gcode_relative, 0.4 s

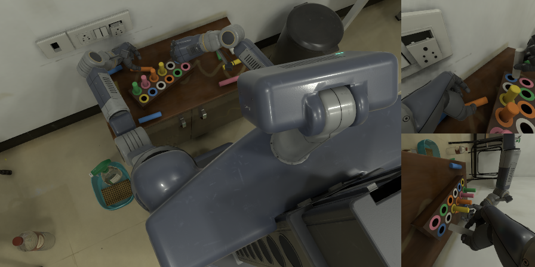R 570 -13 505, 72 17 -67, -23 97 1, 5, tips 15 32 124, 15 60 126, 7 45 64, -10 42 57, -22 42 51. L 621 120 442, -21 -46 -87, -91 41 0, 17, tips 15 -25 124, 15 -70 126, 7 -44 74, -10 -41 66, -22 -39 59. Base. Camera -32 219 1479, 28 -17 -95, -43 -90 4

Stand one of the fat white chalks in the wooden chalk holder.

T1 G91 G1 X-9.8 Y21.7 Z-6.8 A2.0 B-9.4 C13.9 S0.0
T2 G91 G1 X0.0 Y0.0 Z0.0 A0.0 B0.0 C0.0 S17.1
